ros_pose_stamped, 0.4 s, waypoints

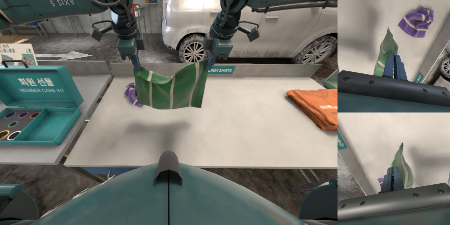R 550 -156 1173, 28 2 -96, -96 1 -28, 3. L 551 123 1173, 28 0 -96, 96 1 28, 4. Base. Head 0 48. Camera 108 0 1391, 67 0 -74, 0 -100 0
right_pose: {position: {x: 0.5499, y: -0.1563, z: 1.1735}, orientation: {x: -0.697, y: 0.702, z: -0.094, w: 0.108}}
right_gripper: {position: 0.0030}
left_pose: {position: {x: 0.5505, y: 0.1232, z: 1.1734}, orientation: {x: 0.696, y: 0.704, z: 0.099, w: 0.100}}
left_gripper: {position: 0.0041}
base: {forward: 0.0000, left: 0.0000, turn_left: 0.000}
head: {pan: 0.000, tilt: 0.837}

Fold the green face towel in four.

right_pose: {position: {x: 0.5502, y: -0.1566, z: 1.1761}, orientation: {x: -0.698, y: 0.701, z: -0.096, w: 0.106}}
right_gripper: {position: 0.0000}
left_pose: {position: {x: 0.5506, y: 0.1230, z: 1.1722}, orientation: {x: 0.698, y: 0.702, z: 0.099, w: 0.100}}
left_gripper: {position: 0.0000}
head: {pan: -0.003, tilt: 0.836}
